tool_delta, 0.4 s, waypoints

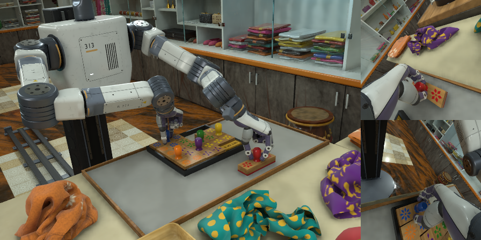R -83 498 1049, -3 100 0, 19 1 98, 34, tips 15 21 124, 24 72 125, 6 69 125, -10 41 60, -22 41 54. L 188 500 888, 0 100 0, -100 0 6, 15, tips 15 -30 125, 24 -60 125, 6 -60 126, -10 -41 66, -21 -39 59. Base. Camera 546, -3 39 92, 100 7 0

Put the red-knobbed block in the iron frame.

R505488441500500509499t500501500i500500500m500501500r500500503l500499504 L500500498500500500485t501489497i499506498m500505498r500500496l501500497 B500500500
